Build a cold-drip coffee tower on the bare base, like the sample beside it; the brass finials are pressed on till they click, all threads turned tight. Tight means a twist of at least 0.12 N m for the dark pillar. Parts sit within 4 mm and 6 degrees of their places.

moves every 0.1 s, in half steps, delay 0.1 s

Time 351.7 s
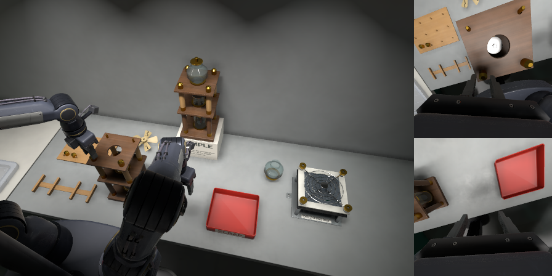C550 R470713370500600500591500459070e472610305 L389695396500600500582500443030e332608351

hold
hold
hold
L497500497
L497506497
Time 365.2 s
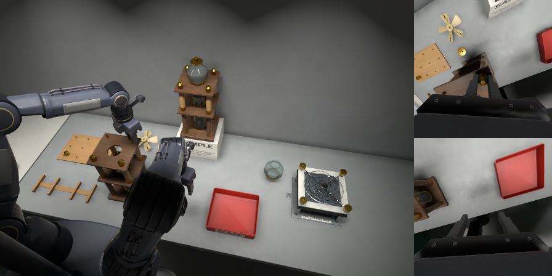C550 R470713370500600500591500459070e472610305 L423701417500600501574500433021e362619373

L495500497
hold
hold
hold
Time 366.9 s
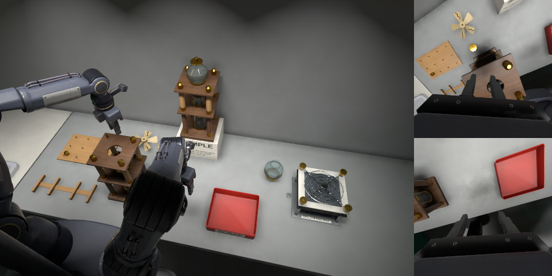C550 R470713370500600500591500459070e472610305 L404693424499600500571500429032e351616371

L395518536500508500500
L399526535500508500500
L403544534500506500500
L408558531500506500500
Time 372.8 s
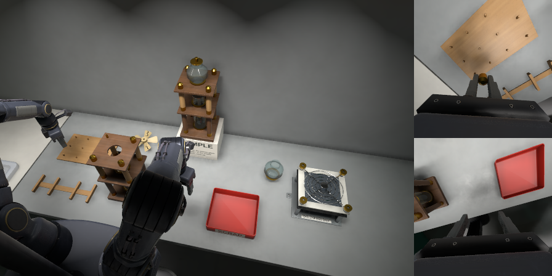C550 R470713370500600500591500459070e472610305 L325745451500600501558501418021e319638392

L582428463500486498500
L580430464498484498500
L582430463500484500500
L584428463500484500500
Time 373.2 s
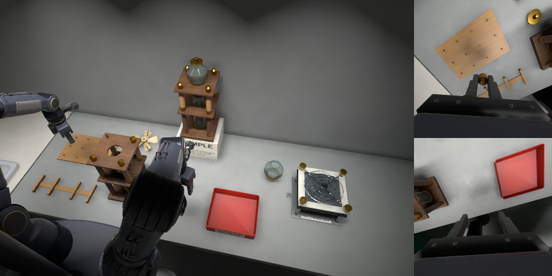C550 R470713370500600500591500459070e472610305 L342730444500600500567500425021e326626383

L582428463500486500500
L582428463500486498500
L582430463500486498500
L582428463500484500500
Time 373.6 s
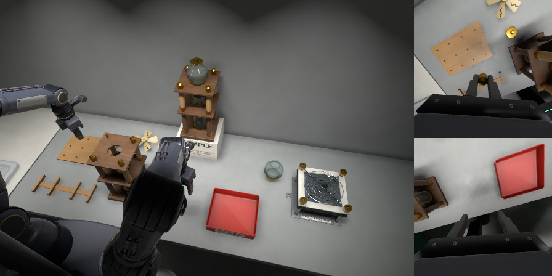C550 R470713370500600500591500459070e472610305 L359716437500600501574501433021e332619375

L582428465498484500500
L582428465498484500500
L584430463500484498500
L580432464500486500500
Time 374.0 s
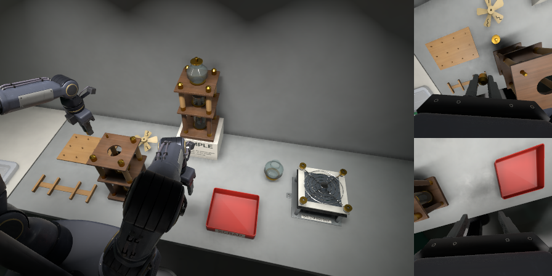C550 R470713370500600500591500459070e472610305 L377701430500600500581500442021e337615369

L579438466500486500500
L571446470500488500500
L554462476500490498500
L531476483500494498500
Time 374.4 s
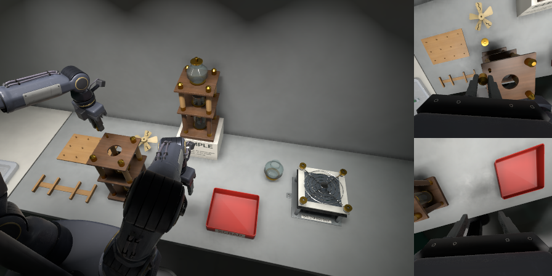C550 R470713370500600500591500459070e472610305 L392689424500600500586501450021e342613366

L512490491
hold
hold
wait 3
L496500499
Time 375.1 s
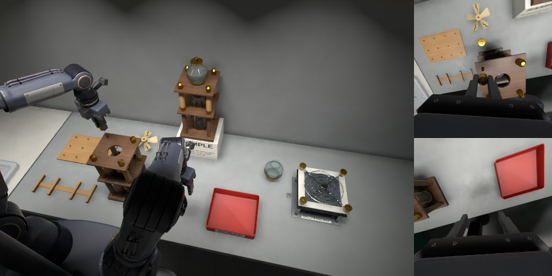C550 R470713370500600500591500459070e472610305 L395688423500600500587500451021e344612365

hold
hold
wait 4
L500514500
L502530502
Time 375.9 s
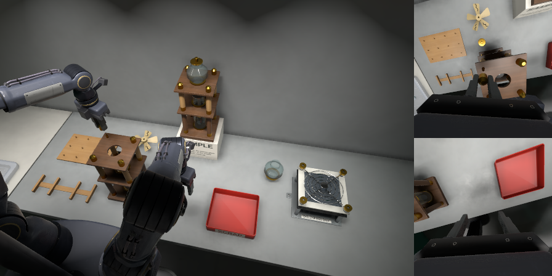C550 R470713370500600500591500459070e472610305 L395688423500600500587500451021e344612365

L500544502
L498544500
L498538498
L500528498
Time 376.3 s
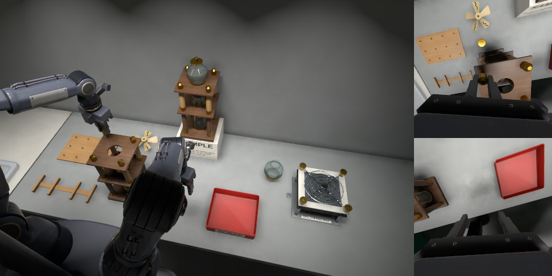C550 R470713370500600500591500459070e472610305 L395696423500600500587500451021e345614368

L500520498
L500516498
L500514498
L498514498
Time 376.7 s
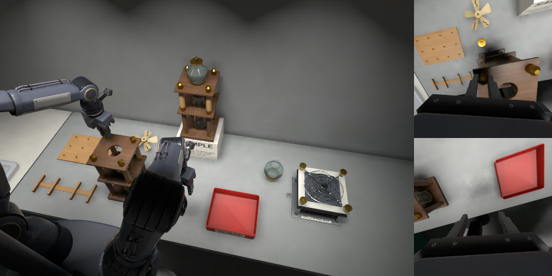C550 R470713370500600500591500459070e472610305 L396701423500600500587500451021e346614369

L498518498
L498522498
hold
hold
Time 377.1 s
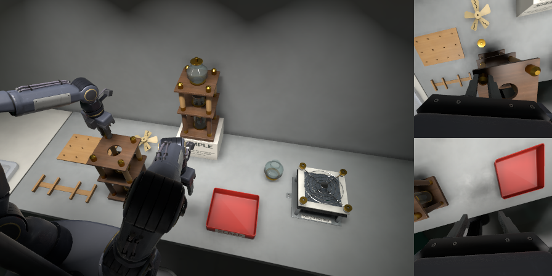C550 R470713370500600500591500459070e472610306 L396701424501600501587500451021e346614369

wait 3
L497514497
L497510497
L497506497
L497502497498500502510
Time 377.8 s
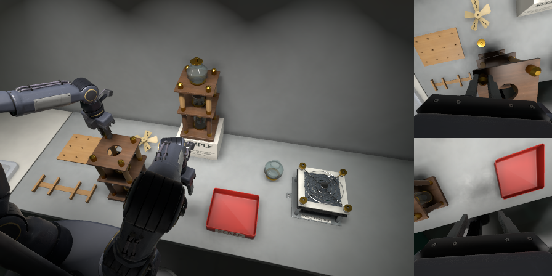C550 R470713370500600500591500459070e472610305 L396701424501600501587500451021e346614369

hold
hold
hold
hold
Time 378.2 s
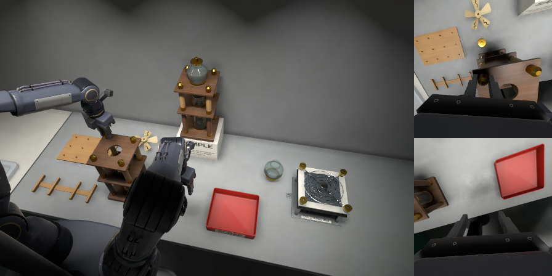C550 R470713370500600500591500459070e472610305 L396702423500600500587500451030e346614369

hold
L499496496
L500482498
L500470498
L498466498
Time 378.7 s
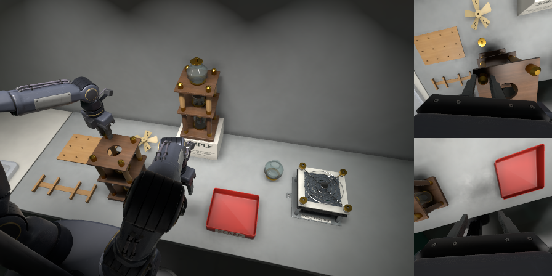C550 R470713370500600500591500459070e472610305 L396700423500600500587500451031e346614369

L497472497
hold
L500494498
hold
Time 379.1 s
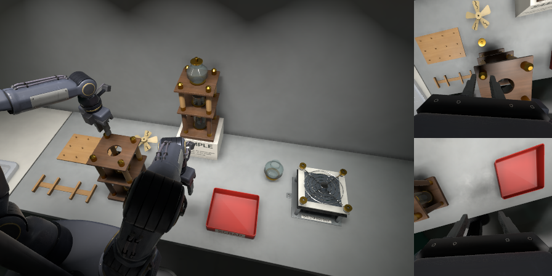C550 R470713370500600500591500459070e472610305 L396695423500600500587500451031e345613368

L498498498500498500469
hold
L498498498500500500500
hold
hold
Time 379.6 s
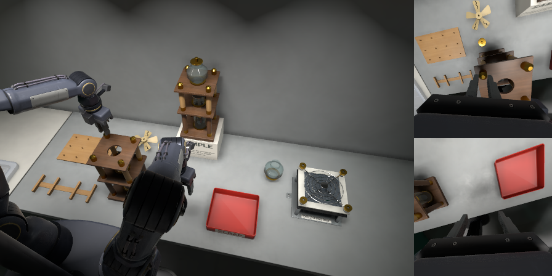C550 R470713370500600500591500459070e472610305 L395695423500600500587500451012e345613368

hold
L500502498
L500508498
L498512498
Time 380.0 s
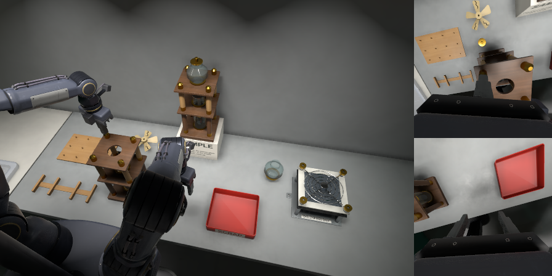C550 R470713370500600500591500459070e472610305 L396695423500600500587500451000e345614368

L498514498
L498518498
L498524498
L498526498
